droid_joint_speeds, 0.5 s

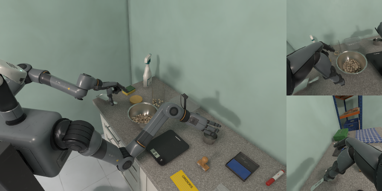R joints 12 25 47 101 -31 -76 100, 366 -769 202, 58 -57 -58, -68 -73 5, 96, tips 17 -13 122, 29 105 124, 6 107 125, -18 107 121. L joints 96 28 -81 112 44 -53 102, 451 -269 234, -1 -44 -90, -86 47 -22, 71, tips 17 13 122, 29 -105 124, 6 -44 75, -13 -40 66. Torso joints 690. Camera -339 -554 874, 78 14 -61, 17 -98 0

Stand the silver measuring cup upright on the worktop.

done
